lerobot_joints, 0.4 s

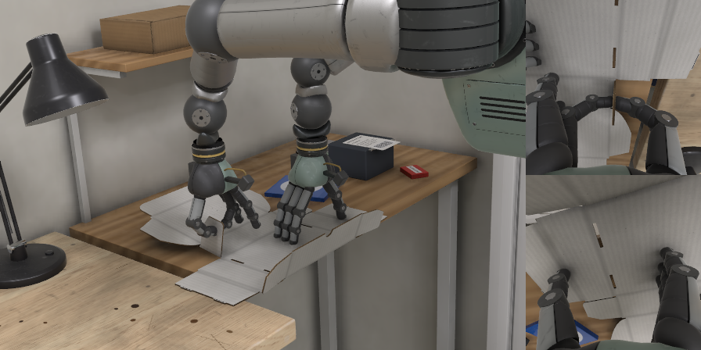R joints 89 22 -119 83 -60 1 72, 561 -139 17, 2 0 -100, 16 99 1, 126, tips 0 -76 144, 23 74 147, 0 74 147, -23 75 146. L joints 89 2 -120 54 -63 17 54, 636 59 47, 0 -1 -100, 4 100 -1, 0, tips 0 9 128, 23 -83 143, 0 -6 131, -23 -83 143. Torso joints 872. Base. Camera -353 1013 616, 64 -70 -32, -75 -66 -6
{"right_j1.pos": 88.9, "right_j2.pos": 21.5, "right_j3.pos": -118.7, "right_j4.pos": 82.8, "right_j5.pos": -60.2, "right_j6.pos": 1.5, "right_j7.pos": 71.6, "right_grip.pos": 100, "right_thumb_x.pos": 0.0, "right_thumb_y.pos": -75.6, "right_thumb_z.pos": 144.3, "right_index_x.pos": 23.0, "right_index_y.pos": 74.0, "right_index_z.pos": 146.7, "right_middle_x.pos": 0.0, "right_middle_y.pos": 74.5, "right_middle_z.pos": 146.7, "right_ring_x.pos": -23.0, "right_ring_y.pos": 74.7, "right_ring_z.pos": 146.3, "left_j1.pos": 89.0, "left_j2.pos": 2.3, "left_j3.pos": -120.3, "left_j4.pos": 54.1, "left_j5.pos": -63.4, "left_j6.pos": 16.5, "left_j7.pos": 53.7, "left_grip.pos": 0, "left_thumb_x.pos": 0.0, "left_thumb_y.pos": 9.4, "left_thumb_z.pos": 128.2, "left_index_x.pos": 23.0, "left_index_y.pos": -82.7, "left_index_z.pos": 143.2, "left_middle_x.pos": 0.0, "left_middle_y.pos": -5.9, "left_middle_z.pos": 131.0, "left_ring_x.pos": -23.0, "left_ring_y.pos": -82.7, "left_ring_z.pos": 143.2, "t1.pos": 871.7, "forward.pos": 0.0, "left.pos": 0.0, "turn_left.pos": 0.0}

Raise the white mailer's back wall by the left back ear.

{"right_j1.pos": 88.1, "right_j2.pos": 20.0, "right_j3.pos": -119.6, "right_j4.pos": 81.1, "right_j5.pos": -60.9, "right_j6.pos": 1.0, "right_j7.pos": 72.0, "right_grip.pos": 93, "right_thumb_x.pos": 0.0, "right_thumb_y.pos": -72.7, "right_thumb_z.pos": 146.3, "right_index_x.pos": 23.0, "right_index_y.pos": 58.3, "right_index_z.pos": 151.3, "right_middle_x.pos": 0.0, "right_middle_y.pos": 73.1, "right_middle_z.pos": 147.4, "right_ring_x.pos": -23.0, "right_ring_y.pos": 72.4, "right_ring_z.pos": 147.3, "left_j1.pos": 88.0, "left_j2.pos": 8.6, "left_j3.pos": -117.1, "left_j4.pos": 66.5, "left_j5.pos": -62.1, "left_j6.pos": 10.2, "left_j7.pos": 58.2, "left_grip.pos": 0, "left_thumb_x.pos": 0.0, "left_thumb_y.pos": -4.9, "left_thumb_z.pos": 118.1, "left_index_x.pos": 23.0, "left_index_y.pos": -80.5, "left_index_z.pos": 144.4, "left_middle_x.pos": 0.0, "left_middle_y.pos": 19.3, "left_middle_z.pos": 110.2, "left_ring_x.pos": -23.0, "left_ring_y.pos": -80.5, "left_ring_z.pos": 144.4, "t1.pos": 870.7, "forward.pos": 0.0, "left.pos": 0.0, "turn_left.pos": 0.0}
